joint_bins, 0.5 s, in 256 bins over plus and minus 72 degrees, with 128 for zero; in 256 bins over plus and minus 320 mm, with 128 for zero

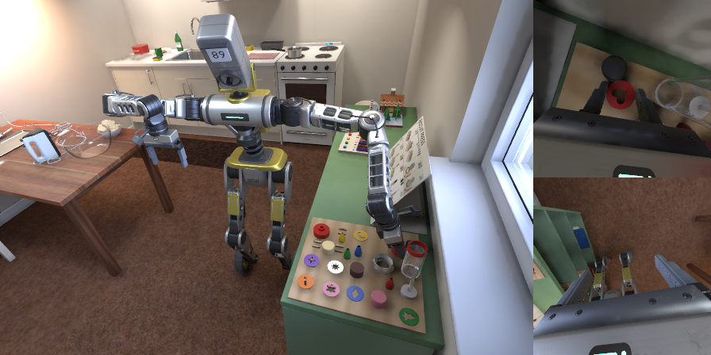R joints 116 44 -91 111 -66 99 -111, 373 -154 306, 0 0 -100, 0 -100 0, 110. L joints 88 80 -116 77 -112 66 -78, 365 643 33, -4 43 -90, 100 7 -1, 50. Torso joints 428. Base. Camera 1081 473 831, -76 -29 -59, -29 95 -10

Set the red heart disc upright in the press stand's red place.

128 128 128 128 128 128 128 255 135 140 135 158 123 155 122 110 128 128 128 128
